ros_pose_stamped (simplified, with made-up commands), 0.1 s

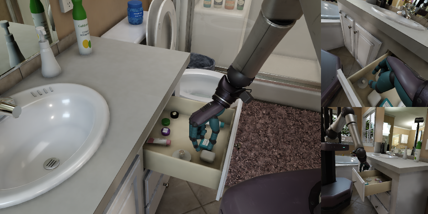R 447 98 102, -35 -1 -94, -3 100 0, 10, tips 15 29 124, 16 64 126, 7 44 74, -10 40 66, -21 39 60. Camera -94 297 693, 78 -10 -62, -12 -99 1
pose: {position: {x: 0.4472, y: 0.0976, z: 0.1023}, orientation: {x: 0.017, y: -0.984, z: 0.004, w: 0.176}}
gripper: {position: 0.0098}
thumb: {thumb_x: 0.0152, thumb_y: 0.0289, thumb_z: 0.1240}
index: {index_x: 0.0156, index_y: 0.0639, index_z: 0.1257}
middle: {middle_x: 0.0065, middle_y: 0.0436, middle_z: 0.0743}
ring: {ring_x: -0.0098, ring_y: 0.0405, ring_z: 0.0660}
little: {little_x: -0.0210, little_y: 0.0391, little_z: 0.0599}

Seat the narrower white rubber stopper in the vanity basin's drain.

pose: {position: {x: 0.4389, y: 0.0946, z: 0.0652}, orientation: {x: 0.017, y: -0.984, z: 0.004, w: 0.176}}
gripper: {position: 0.0096}
thumb: {thumb_x: 0.0154, thumb_y: 0.0288, thumb_z: 0.1239}
index: {index_x: 0.0155, index_y: 0.0638, index_z: 0.1256}
middle: {middle_x: 0.0057, middle_y: 0.0434, middle_z: 0.0739}
ring: {ring_x: -0.0098, ring_y: 0.0405, ring_z: 0.0654}
little: {little_x: -0.0208, little_y: 0.0391, little_z: 0.0600}
